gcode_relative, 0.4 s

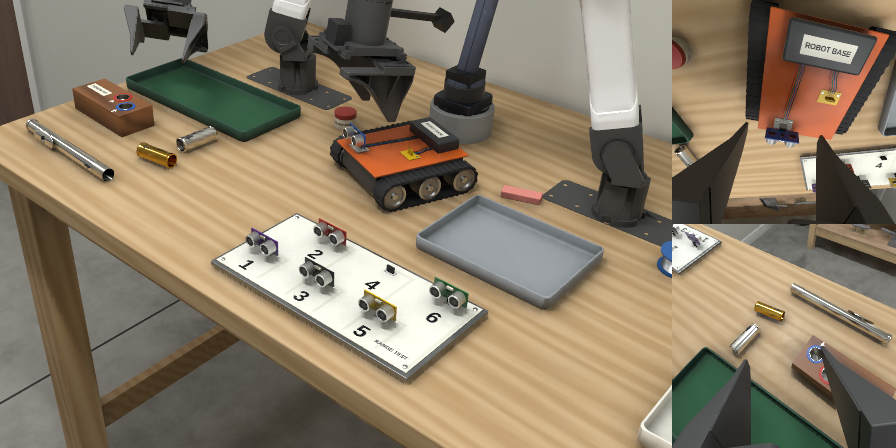R 301 -362 117, 63 43 -65, 65 -75 14, 75. L 199 -8 111, 16 -6 -99, 38 92 1, 73. Camera 1038 653 603, -63 -55 -54, -67 74 2

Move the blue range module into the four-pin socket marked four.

T2 G91 G1 X6.5 Y-3.5 Z-9.9 A1.8 B4.5 C-0.2 S62.0
